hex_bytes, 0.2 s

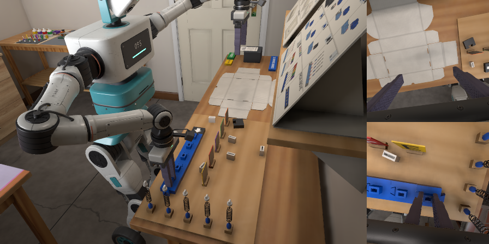R -98 659 623, 2 100 0, -33 0 -94, 23. L 232 416 1199, 0 100 0, -37 0 -93, 128. Base. Camera 700, -5 56 83, 100 8 0

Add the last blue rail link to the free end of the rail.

8067FE81A800800800FFB800800800800800800000800800800
